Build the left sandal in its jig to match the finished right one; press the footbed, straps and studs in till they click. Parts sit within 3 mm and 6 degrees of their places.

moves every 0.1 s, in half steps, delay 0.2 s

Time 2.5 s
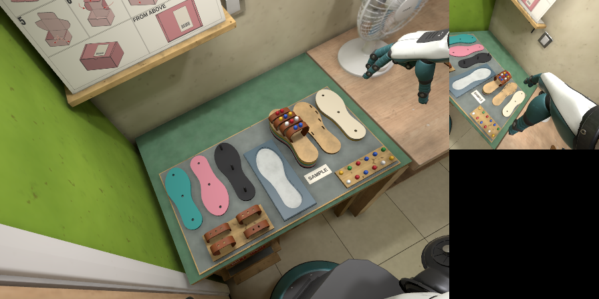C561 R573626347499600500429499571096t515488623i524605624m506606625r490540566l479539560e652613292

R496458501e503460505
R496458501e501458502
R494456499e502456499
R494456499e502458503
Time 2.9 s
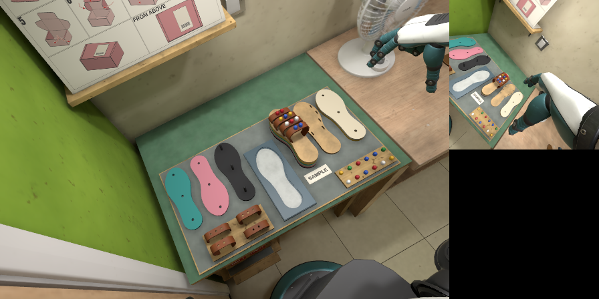C561 R572617347499600500429499571096t515488623i524605624m506606625r490540566l479539560e652602290

R494456499e504462507
R496456501e503460505
R496458501e502460503
R494460499e502464506
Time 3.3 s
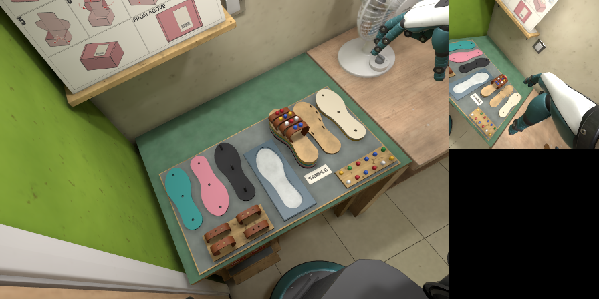C561 R572609347499600500429499571096t515488623i524605624m506606625r490540566l479539560e652592289

R494460499e503464508
R496458501e503464508
R496460501e503466508
R496462501499500498500e504470509
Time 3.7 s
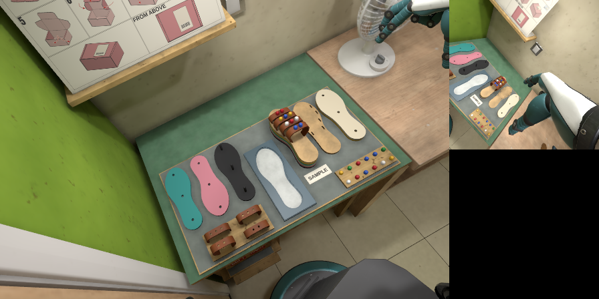C561 R572601347499600500429499571096t515488623i524605624m506606625r490540566l479539560e652583288

R494460499e502466511
R494456499e503466512
R494458499e506480520
R496468501e508494526
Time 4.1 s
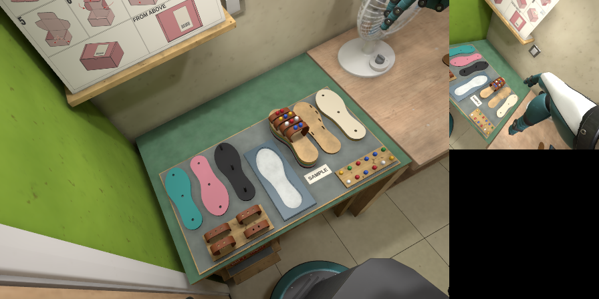C561 R572594347500600500429500571096t515488623i524605624m506606625r490540566l479539560e652574288

R494478502e506500520
hold
hold
hold
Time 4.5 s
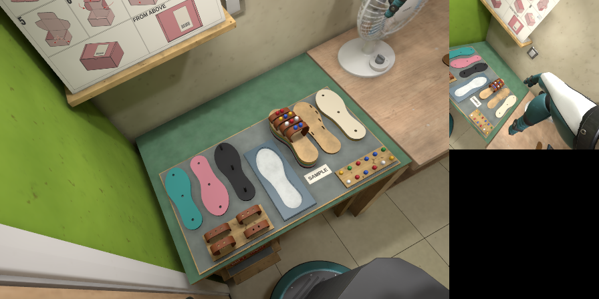C561 R572590348500600500429500571096t515488623i524605624m506606625r490540566l479539560e653571291

hold
hold
hold
B502501504
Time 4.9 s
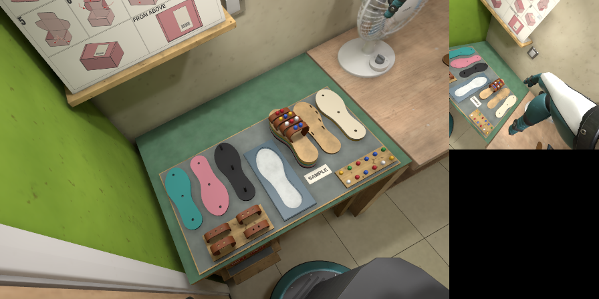C561 R572590348500600500429500571096t515488623i524605624m506606625r490540566l479539560e653571291

B509506516
B518512530
B521514535
B516511527
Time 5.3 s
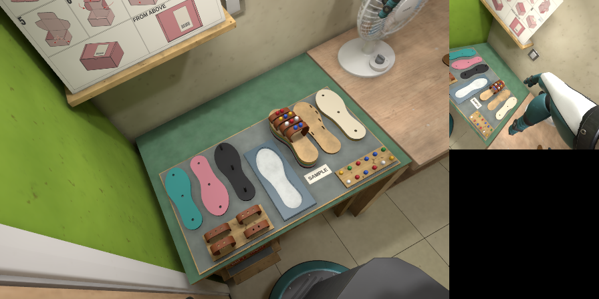C561 R565590348499600500426499568096t515488623i524605624m506606625r490540566l479539560e645570295

hold
hold
hold
hold
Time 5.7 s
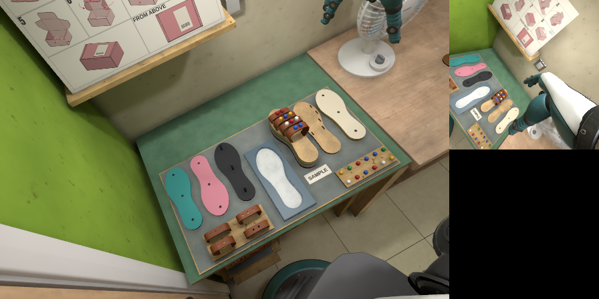C561 R548590351501600499423501564096t515488623i524605624m506606625r490540566l479539560e637572301

hold
hold
hold
hold
